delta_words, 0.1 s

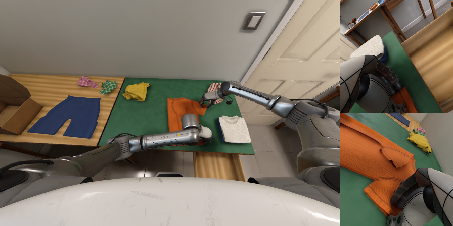R 266 681 514, -1 100 0, -97 -1 25, 25, tips 15 31 134, 25 71 136, 7 71 135, -11 71 131. L 195 681 246, -3 100 0, -100 -3 -1, 27, tips 15 -29 134, 24 -73 135, 6 -71 135, -11 -72 131. Base. Head 0 56. Camera 1498, 0 83 56, 100 0 0

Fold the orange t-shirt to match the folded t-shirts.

R left 2 down 3 tipaway 0 close 8t501504500i500494500m500495500r500495500 L left 4 down 3 tipaway 0 close 7t501497500i500504500m500505500r500505500 B500500500
